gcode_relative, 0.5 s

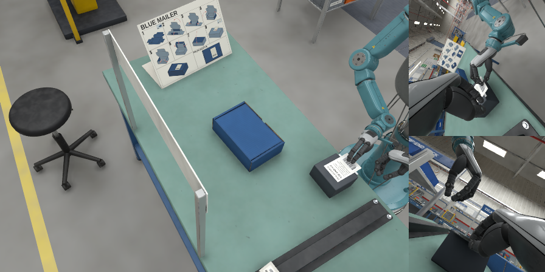R 521 36 82, 79 27 -55, 57 1 82, 0, tips 16 40 123, 21 51 124, 4 56 125. L 512 144 147, 31 3 -95, -11 99 0, 6, tips 15 -37 125, 21 -58 126, 4 -57 125. Base. Camera 1300 308 1135, -27 -49 -83, -88 47 0

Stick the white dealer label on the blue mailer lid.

T1 G91 G1 X-10.7 Y-0.9 Z2.5 A0.0 B0.0 C0.0 S0.1
T1 M100 (thumb) 0.1 -1.1 -0.2
T1 M100 (index) -0.3 -1.2 -0.1
T2 G91 G1 X0.0 Y0.0 Z0.0 A0.0 B0.0 C0.0 S5.6
